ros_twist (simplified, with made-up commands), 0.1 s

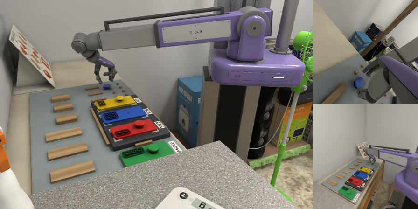R -67 -617 59, 1 0 -100, -70 71 -1, 42, tips 15 19 122, 24 76 123, 6 76 123, -9 32 78, -18 32 70. Base. Camera 1094 -257 526, -89 -8 -45, -9 100 0

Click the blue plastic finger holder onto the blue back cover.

twist: {linear: {x: 0.009, y: -0.007, z: -0.005}, angular: {x: 0.00, y: 0.00, z: 0.00}}
gripper: {position: 0.042}
thumb: {thumb_x: 0.000, thumb_y: 0.000, thumb_z: 0.000}
index: {index_x: 0.000, index_y: 0.000, index_z: 0.000}
middle: {middle_x: 0.000, middle_y: 0.000, middle_z: 0.000}
ring: {ring_x: 0.000, ring_y: 0.000, ring_z: 0.000}
little: {little_x: 0.000, little_y: 0.000, little_z: 0.000}
cmd_vel: {linear: {x: 0.000, y: 0.000}, angular: {z: 0.00}}
